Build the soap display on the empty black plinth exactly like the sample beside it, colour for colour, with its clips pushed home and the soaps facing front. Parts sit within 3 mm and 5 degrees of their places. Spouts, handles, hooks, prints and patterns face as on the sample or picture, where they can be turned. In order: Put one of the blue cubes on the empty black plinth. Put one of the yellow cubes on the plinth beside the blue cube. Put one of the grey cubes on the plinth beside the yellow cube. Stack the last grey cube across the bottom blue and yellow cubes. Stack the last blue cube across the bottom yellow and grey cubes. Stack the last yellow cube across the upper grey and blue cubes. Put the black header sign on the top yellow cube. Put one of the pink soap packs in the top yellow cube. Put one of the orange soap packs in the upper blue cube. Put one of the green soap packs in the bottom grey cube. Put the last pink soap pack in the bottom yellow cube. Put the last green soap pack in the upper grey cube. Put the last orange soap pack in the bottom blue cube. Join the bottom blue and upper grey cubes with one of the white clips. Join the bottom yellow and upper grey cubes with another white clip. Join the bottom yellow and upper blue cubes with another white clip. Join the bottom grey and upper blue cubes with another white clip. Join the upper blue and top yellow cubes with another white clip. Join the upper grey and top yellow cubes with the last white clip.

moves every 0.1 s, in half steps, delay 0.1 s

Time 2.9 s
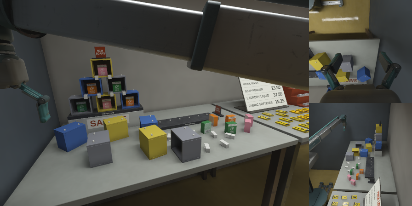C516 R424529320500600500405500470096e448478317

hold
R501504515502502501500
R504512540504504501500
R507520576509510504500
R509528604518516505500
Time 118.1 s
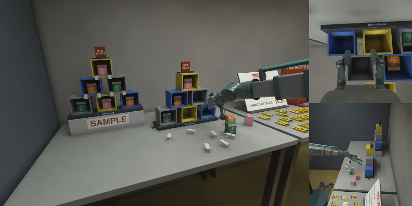C516 R575569458476558578404500471055e597530391

B500430500
B500432499
B500435499
B500439500
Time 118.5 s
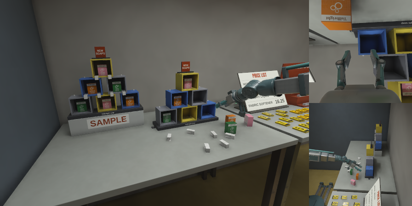C516 R604569466476558578404500471055e626530400

B500444500
B500451500
B500458500
B500465500
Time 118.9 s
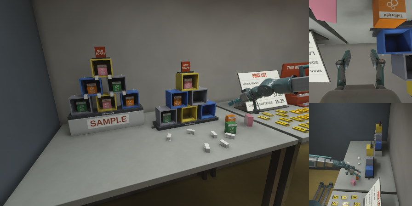C516 R627569473476558578404500471055e649530407

B500473500
B500482500
B500491500
hold
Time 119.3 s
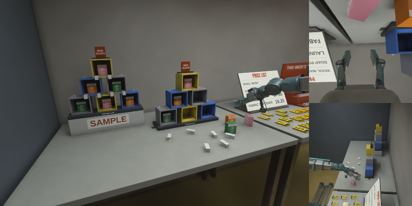C516 R637569476476558578404500471055e661530410

hold
hold
hold
R501500498500498500512
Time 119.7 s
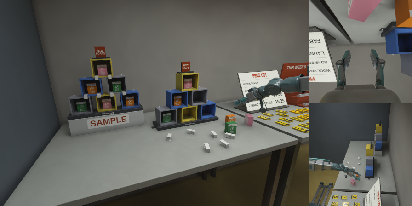C516 R636569476476558578404500471055e661530411

R504504491500486500500
R509506482500472500500
R516508476500460500500
R516508474500456500500
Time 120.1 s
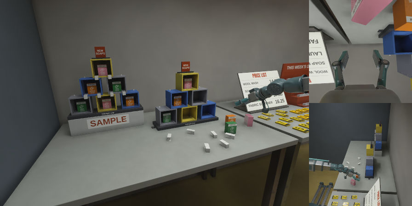C516 R637570474469558575407500462067e664530410

R516506474500456500500
R515506472500454500500
R515508467502446501500
R517510462502438501500
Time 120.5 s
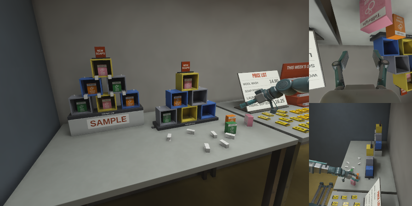C516 R640571470452559565420500440067e675531410

R520510458502432501500
R524510455501426503500
R527510452501422503500
R527514452501424503500
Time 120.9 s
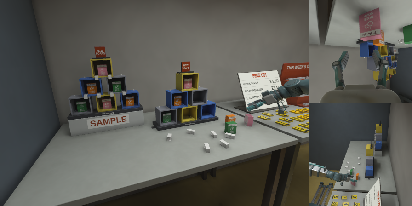C516 R644573463430558542448499414067e687533415

R522522459502436501500
R516532470500454500500
R509528482500472500500
hold
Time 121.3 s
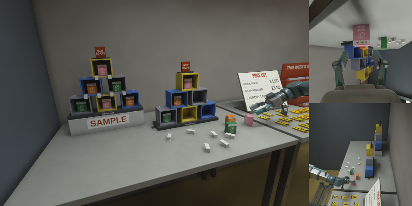C516 R647577456420557516480500402067e696536423

hold
hold
hold
R493522502
R486544503
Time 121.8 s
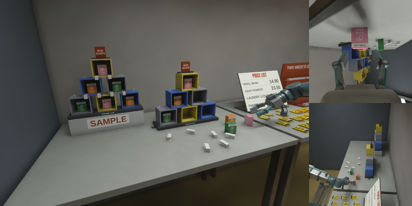C516 R647578456419557513484500401067e697538425

R481560504
R481558504
R487540501
R493522502
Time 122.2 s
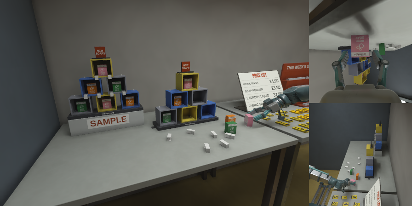C516 R645586456419557513484500401067e695545426

hold
R500502500501502498480
hold
hold
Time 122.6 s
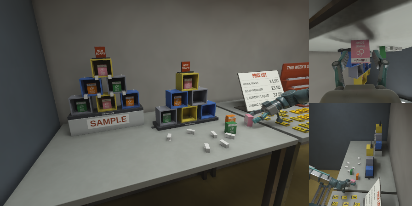C516 R644589457419557514484500401067e694547426

R500500500500500500500
hold
hold
R500500500498500499496
hold
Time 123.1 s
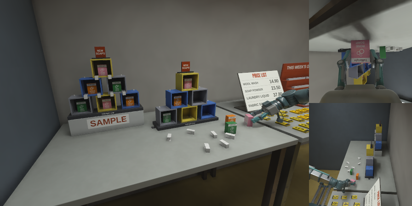C516 R644589456419558514483500401050e694547426

hold
R500500500500500500500
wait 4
R497472501500502500500
R489444502500506500500
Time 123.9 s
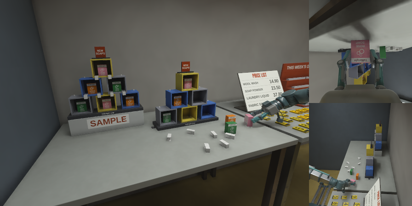C516 R644589456420558514483500401050e694547426

R469418503500520500500
R447408505500534500500
R421414504500544500500
R407428503502550501500
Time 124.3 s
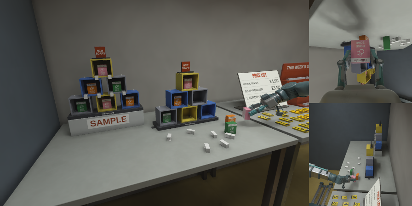C516 R638576457422559523471500404050e690537422

R388448502502550501500
R374466499501548503500
R364490497501546503500
R361506494501542503500
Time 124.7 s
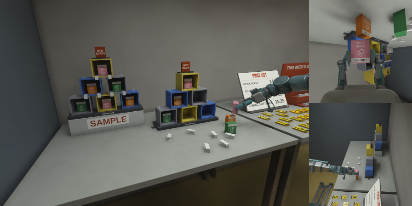C516 R620568458432559544446500416050e672529412

R366518491501538503500
R371524489499534502500
R380526490499532502500
R384526490500532500500
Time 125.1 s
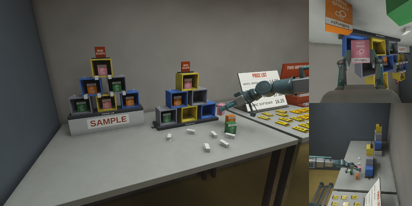C516 R598571457443558558429500430050e647531405

R388524489500532500500
R387526489500534500500
R385526488501538503500
R378526488501542503500
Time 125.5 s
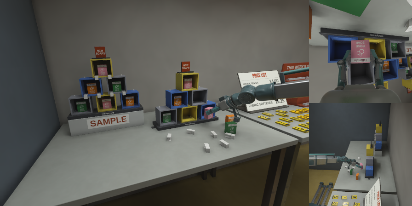C516 R579576455455559567417500444050e625535401

R375526486502546501500
R389522500502540501500
R411518519502530501500
R448510525501518503500
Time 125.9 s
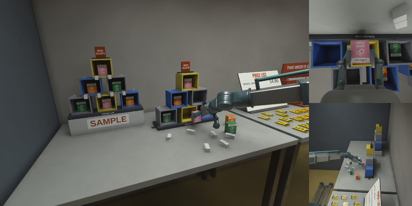C516 R559580454472558576406501465050e597540396

R474506518
hold
R499500502500500500500
hold
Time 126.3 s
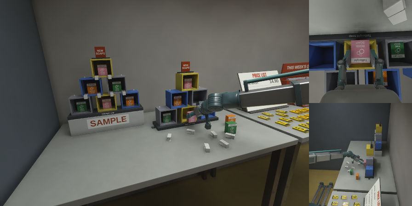C516 R554581457476558578404500471050e588542399

hold
R495498519
R488498543
R479500565501500498500
R477500572
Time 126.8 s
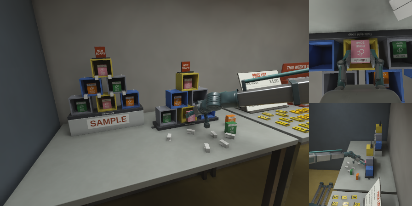C516 R553581461476558578404500471050e587542401

R480500563501502498500
R486500548
R491504529
R494508515
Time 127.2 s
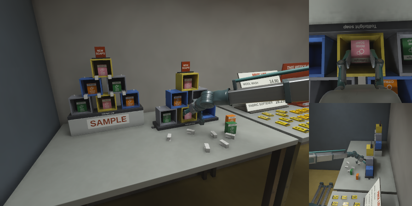C516 R550581471477558578404501471050e583542411

hold
hold
hold
R502502501500500500510
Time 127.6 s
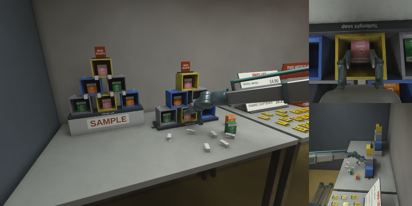C516 R550582472477558578404501471050e582543413

R502502501498500499505
hold
hold
hold
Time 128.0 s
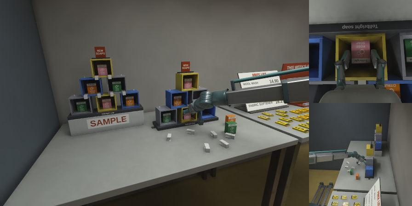C516 R550582472477558578404501471055e582543413

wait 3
R508496473
R519494445
R538488412502500501500
R558484398502502501500
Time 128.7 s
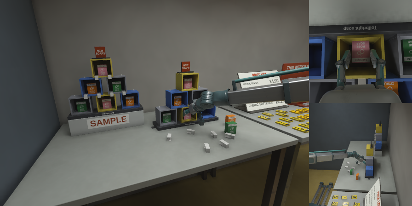C516 R551582469477559578404501471055e583542410

R582482399502504501500
R600482406500506500500
R613486413500508500500
R619488419500508500500
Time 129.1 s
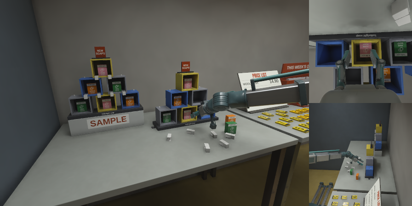C516 R562579452478558579404501473055e595540394

R620490422500510500500
R622490423500512500512
R622488423500514500500
R619490426500514500500
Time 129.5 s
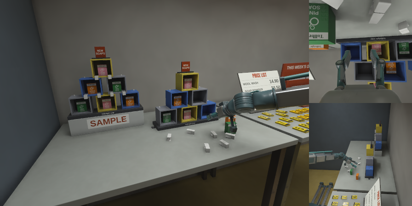C516 R582577439482557580402501478055e612537380

R596502438500512500500
R571514454500510500500
R540516475
hold
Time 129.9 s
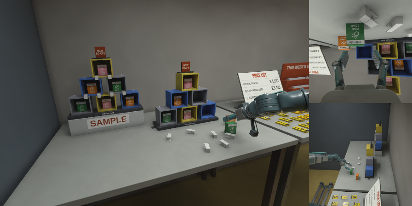C516 R599577428488557581401500485067e626536369

R505504498
hold
hold
hold
R500522506
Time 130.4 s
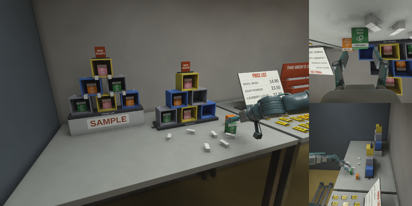C516 R601578426489557581401500486067e627537367

R499542513
R497558518
R497558518
R497540514
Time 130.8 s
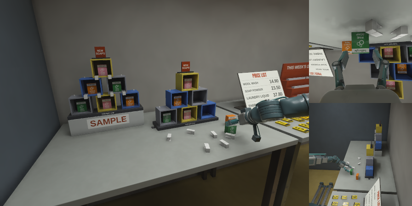C516 R601584428489557581401500486067e627542369

R500522506
hold
R500502500499500502480
hold
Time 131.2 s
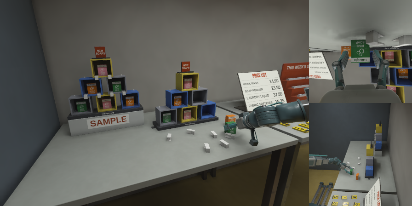C516 R601589430489557581401500486067e626546370

hold
hold
hold
hold
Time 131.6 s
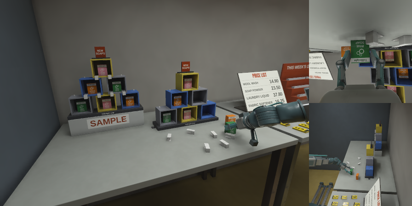C516 R601589430489557581401500486050e626546370

hold
R500500500500500500496
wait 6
R497474503
R489450511
R468430533500498500500
R445428554500494500500
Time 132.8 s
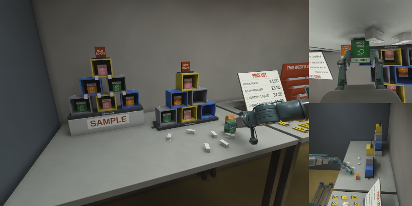C516 R600586430489557581401500486050e626544371

R427426573501490498500
R419422578501486498500
R419418578502484501500
R421418577502482501500
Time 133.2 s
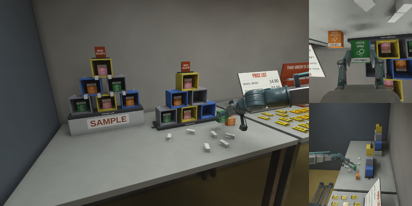C516 R590574440486558580402500482050e618534381

R421418577502484501500
R424422576502486501500
R436442572
R453464566
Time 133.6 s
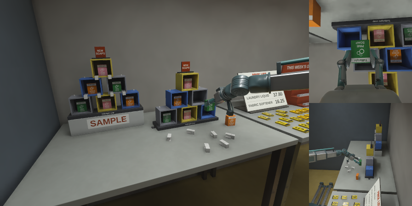C516 R577560453478558579404500473050e609523393

R472484545500498500500
R486494525
hold
hold
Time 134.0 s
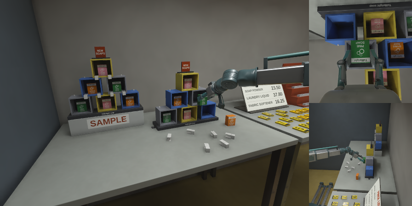C516 R571556462477558578404500471050e604519402

hold
R495500519
R487500540501500503500
R480500563501498503500
